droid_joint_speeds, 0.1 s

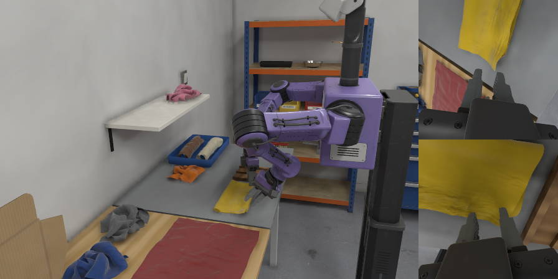R joints 85 37 67 112 -81 -81 81, 405 -104 46, 0 0 -100, 35 -94 0, 34. L joints 100 33 38 140 -138 -86 68, 365 117 75, 62 -9 -78, -79 -6 -61, 21. Torso joints 805. Base. Camera 148 1323 732, 28 -90 -32, -96 -29 -3

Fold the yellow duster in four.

[0.10, -0.64, 0.05, -0.60, 0.35, -0.01, 0.66, 0.46, 0.00, 0.00, 0.00, 0.01, 0.00, -0.01, 0.01, 0.78, 0.000, 0.000, 0.000, 0.00]
